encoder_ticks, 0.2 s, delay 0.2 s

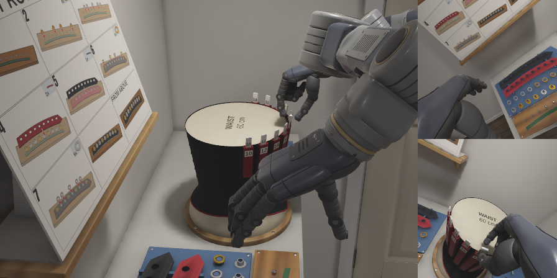R joints 45 72 -82 135 32 -100 90, 421 -120 279, 22 15 -96, 96 -21 19, 9, tips 15 30 124, 15 64 126, 7 44 70, -10 41 63, -21 39 57. L joints -14 101 72 106 -68 -104 -86, 430 393 363, 0 0 -100, -100 0 0, 96, tips 15 12 123, 21 -106 124, 4 -106 125, -13 -107 122, -28 -104 102. Torso joints 623. Base. Camera 445 861 728, 14 -87 -46, -99 -14 -5
2565,2872,1109,3584,2416,913,3067,9,15,30,124,15,64,126,7,44,70,-10,41,63,-21,39,57,1885,3196,2869,3259,1278,862,1067,96,15,12,123,21,-106,124,4,-106,125,-13,-107,122,-28,-104,102,623,0,0,2048

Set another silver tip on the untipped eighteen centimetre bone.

2573,2972,1213,3573,2566,869,3088,9,15,31,124,15,62,126,6,44,74,-10,41,65,-21,39,59,1885,3197,2868,3259,1276,861,1067,96,15,12,123,21,-106,124,4,-106,125,-13,-107,122,-28,-104,102,622,0,0,2048
